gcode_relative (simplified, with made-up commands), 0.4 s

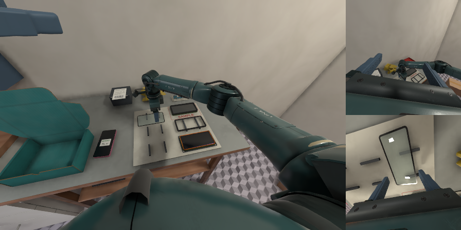R 573 -31 45, 0 0 -100, 100 -2 0, 79. L 353 135 482, 78 -61 -14, -63 -75 -20, 110. Base. Head -13 45. Camera 108 -18 489, 69 -16 -70, -23 -97 0

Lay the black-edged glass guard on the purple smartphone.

T1 G91 G1 X-0.8 Y15.3 Z6.8 A0.0 B0.0 C0.7 S79.4
